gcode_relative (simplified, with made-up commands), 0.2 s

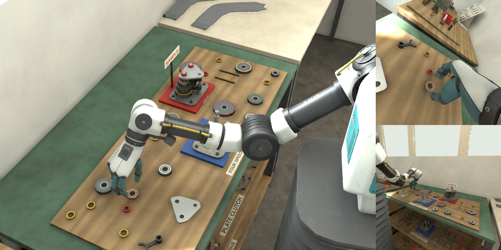R 615 -14 61, -1 1 -100, 41 91 0, 43, tips 15 18 124, 24 76 126, 6 75 125, -10 40 66, -21 39 60. Camera 298 713 1074, 14 -70 -70, -98 -21 1

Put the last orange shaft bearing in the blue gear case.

G91 G1 X-4.1 Y-1.0 Z-8.9 A-0.3 B-0.5 C0.0 S49.1
M100 (thumb) 0.0 -2.4 -0.4
M100 (index) -0.1 2.6 -0.4
M100 (middle) 0.0 2.3 0.6
